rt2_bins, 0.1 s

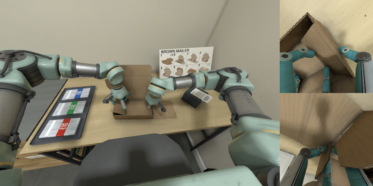R 479 -141 18, 32 -2 -95, 9 100 1, 0, tips 0 -8 145, 5 4 145, -4 5 145. L 476 54 50, 0 -1 -100, 22 98 -1, 63, tips 0 45 147, 32 -22 133, -30 -18 135. Base. Camera 102 -12 521, 69 -9 -71, -13 -99 0

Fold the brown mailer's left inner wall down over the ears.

0 128 128 128 128 128 128 211 128 128 128 128 128 128 128 128 128 128 129 126 128 129 128 170 128 129 128 127 129 128 129 128 128 128 128 128
